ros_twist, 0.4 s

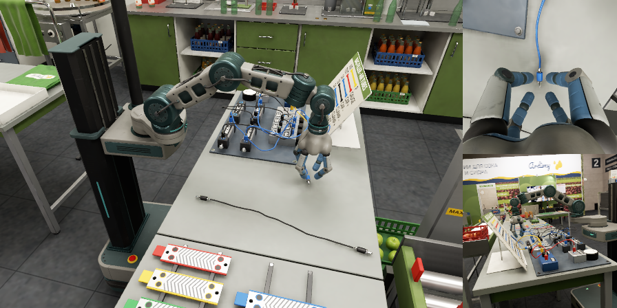R 684 -166 900, 0 0 -100, 76 -65 0, 40, tips 0 -30 158, 29 0 158, 0 29 158, -30 0 157. Base. Camera 563 -1046 1584, -13 80 -59, 99 16 -1

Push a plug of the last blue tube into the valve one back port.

twist: {linear: {x: 0.002, y: 0.011, z: -0.091}, angular: {x: 0.00, y: 0.00, z: -0.01}}
gripper: {position: 0.039}
thumb: {thumb_x: 0.000, thumb_y: 0.003, thumb_z: 0.000}
index: {index_x: 0.000, index_y: 0.000, index_z: 0.000}
middle: {middle_x: 0.000, middle_y: 0.000, middle_z: 0.000}
ring: {ring_x: 0.003, ring_y: 0.000, ring_z: 0.000}
cmd_vel: {linear: {x: 0.000, y: 0.000}, angular: {z: 0.000}}
